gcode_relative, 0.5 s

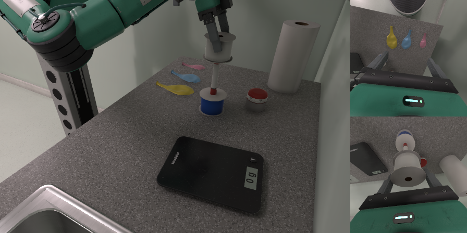R 695 -82 223, 36 3 -93, -7 100 1, 83. L 492 95 289, 0 0 -100, 0 100 0, 110. Camera 880 -688 420, -39 71 -58, 88 48 0

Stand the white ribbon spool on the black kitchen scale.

T1 G91 G1 X4.5 Y-14.7 Z4.6 A0.0 B0.0 C0.0 S72.9
T2 G91 G1 X0.0 Y0.4 Z0.0
